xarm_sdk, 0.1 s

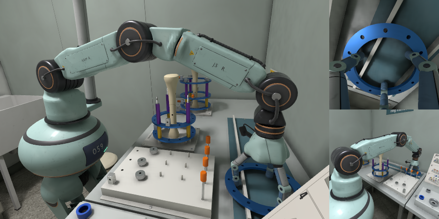R 673 -108 -5, 0 0 -100, 100 -1 0, 105, tips 0 -58 147, 53 32 150, -53 32 150. Base. Camera 560 -535 349, -29 90 -33, 96 29 -6
arm.set_servo_cartesian([672.6, -107.8, -5.1, 180.0, -0.1, 89.7])
arm.set_gripper_position(629)
arm.move_thumb(0.0, -57.5, 147.3)
arm.move_index(53.5, 31.9, 149.7)
arm.move_middle(-53.2, 31.8, 149.8)
base.move(0.0, 0.0, 0.0)

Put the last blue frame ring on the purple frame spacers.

arm.set_servo_cartesian([672.6, -107.8, -3.7, 180.0, -0.1, 89.7])
arm.set_gripper_position(850)
arm.move_thumb(0.0, -99.3, 133.5)
arm.move_index(98.5, 59.9, 122.7)
arm.move_middle(-98.1, 59.9, 122.8)
base.move(0.1, 0.2, 0.0)
